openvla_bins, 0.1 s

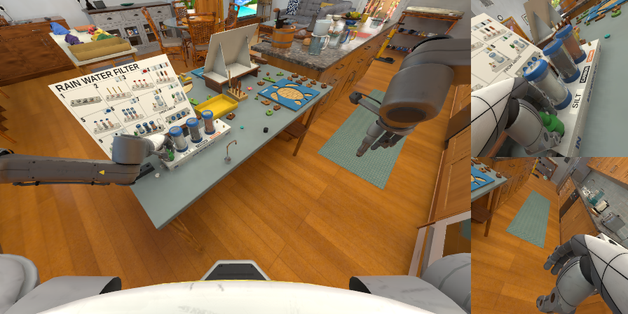R 400 -28 481, 0 64 77, 87 -38 32, 46, tips 14 20 134, 26 82 136, 7 82 135, -11 43 71. L -288 -9 683, 0 52 85, 0 85 -52, 24, tips 15 -30 134, 26 -70 135, 6 -70 135, -11 -47 60. Base. Head 0 50. Camera 594, 0 -64 -77

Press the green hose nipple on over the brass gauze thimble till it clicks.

128 128 128 128 128 128 112 128 128 128 128 128 128 128 128 128 128 128 128 128 129 130 128 128 128 23 128 128 128 128 128 128 128 128 128 128 128 128 128 128 128 128 128
